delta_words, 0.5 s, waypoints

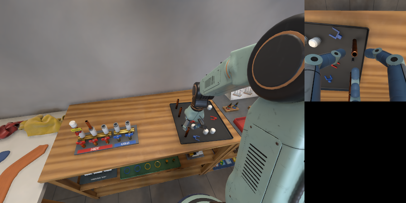R 212 570 378, -1 100 -1, -95 0 33, 43, tips 0 -30 147, 26 15 147, -26 15 147. Base. Head -11 45. Camera 1561, 0 71 71, 100 0 0

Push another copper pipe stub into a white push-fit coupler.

R down 25 tipaway 2 tipright 2 close 11t500505500i495497500m504497500 B500500500
